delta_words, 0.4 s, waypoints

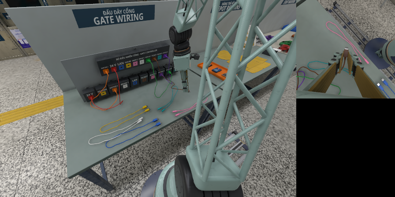R 254 480 590, 28 95 -10, -33 0 -95, 15. Base. Head -29 44. Camera 630, 0 70 71, 100 0 0

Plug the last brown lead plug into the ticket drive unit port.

R left 32 up 41 away 15 ccw 27 close 14 B500500500 E498499
